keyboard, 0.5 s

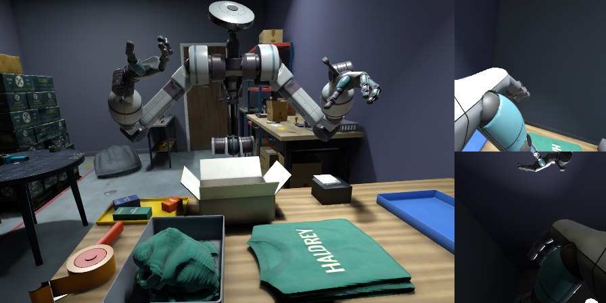R -248 -127 826, 17 -54 -82, 97 -4 23, 70, tips 22 13 153, 30 103 154, 6 104 154. L 404 61 854, -53 65 -55, -54 25 80, 119, tips 21 13 152, 30 -130 154, 6 -130 154. Base. Camera 473, -1 26 97, 100 3 0

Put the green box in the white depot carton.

R> a20 f42 s40 i17 e2 l11
